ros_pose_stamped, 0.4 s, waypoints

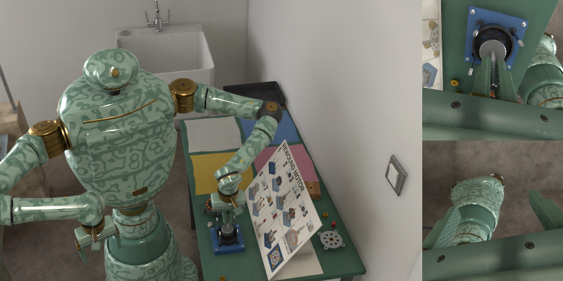R 354 -209 189, 0 1 -100, 1 -100 -1, 98. L 392 226 122, -1 0 -100, -37 -93 1, 8. Base. Camera 1285 -308 1335, -68 36 -63, 49 87 -2
right_pose: {position: {x: 0.3540, y: -0.2085, z: 0.1893}, orientation: {x: -1.000, y: -0.006, z: 0.002, w: 0.004}}
right_gripper: {position: 0.0975}
left_pose: {position: {x: 0.3915, y: 0.2256, z: 0.1225}, orientation: {x: 0.982, y: -0.186, z: -0.004, w: 0.003}}
left_gripper: {position: 0.0076}
base: {forward: 0.0000, left: 0.0000, turn_left: 0.000}

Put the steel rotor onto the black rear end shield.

right_pose: {position: {x: 0.3538, y: -0.2087, z: 0.1894}, orientation: {x: -1.000, y: -0.006, z: 0.002, w: 0.004}}
left_pose: {position: {x: 0.3912, y: 0.2256, z: 0.1153}, orientation: {x: 0.983, y: -0.186, z: -0.004, w: 0.003}}
left_gripper: {position: 0.0000}
base: {forward: 0.0000, left: 0.0001, turn_left: 0.000}
